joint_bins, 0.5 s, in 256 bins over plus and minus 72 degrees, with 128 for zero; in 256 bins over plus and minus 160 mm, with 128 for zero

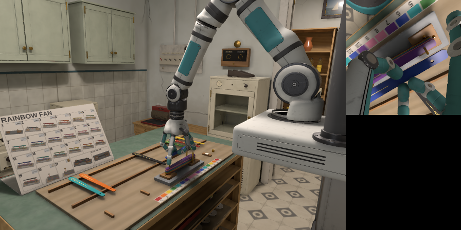R joints -3 30 125 -1 25 3, 478 22 109, 0 -1 -100, 100 3 0, 15, tips 0 -15 133, 93 -31 143, 9 12 132, -9 13 132, -94 -31 143. Torso joints 820. Base. Camera -70 803 480, 58 -79 -21, -81 -59 2

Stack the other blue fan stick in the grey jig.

127 128 128 128 128 129 0 128 128 128 128 128 128 128 128 128 128 128 128 128 128 128 128 128 128 128
